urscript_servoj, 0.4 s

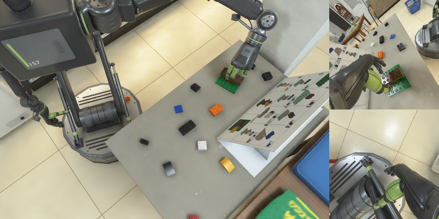R joints -45 13 -6 76 -133 23 -129, 8 -187 380, 2 78 -63, 27 -61 -74, 96, tips 15 -12 123, 21 106 124, 4 106 125, -13 107 122, -28 104 102. L joints 86 105 -101 62 136 -83 -102, 224 653 816, 2 0 -100, -62 78 -2, 51, tips 15 -9 125, 22 -87 127, 5 -64 117, -10 -40 65, -21 -39 60. Torso joints 314. Base. Camera 650 244 1624, -39 10 -92, 29 96 -2
servoj([-0.7913, 0.2221, -0.1060, 1.3343, -2.3256, 0.3972, -2.2589]) # right
rq_move(0) # right
set_thumb([0.015, -0.012, 0.123]) # right
set_index([0.021, 0.106, 0.124]) # right
set_middle([0.004, 0.106, 0.125]) # right
set_ring([-0.013, 0.107, 0.122]) # right
set_little([-0.028, 0.104, 0.102]) # right
servoj([1.4996, 1.8302, -1.7646, 1.0818, 2.3746, -1.4444, -1.7884]) # left
rq_move(118) # left
set_thumb([0.015, -0.009, 0.125]) # left
set_index([0.022, -0.087, 0.127]) # left
set_middle([0.005, -0.064, 0.117]) # left
set_ring([-0.010, -0.040, 0.065]) # left
set_little([-0.021, -0.039, 0.060]) # left
set_torso([0.314])
set_base([0.000, 0.000, 0.0000])

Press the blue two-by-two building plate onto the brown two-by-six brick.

rq_move(66) # left
set_thumb([0.015, 0.011, 0.124]) # left
set_index([0.015, -0.106, 0.124]) # left
set_middle([0.006, -0.043, 0.076]) # left
set_base([0.000, 0.000, -0.0001])
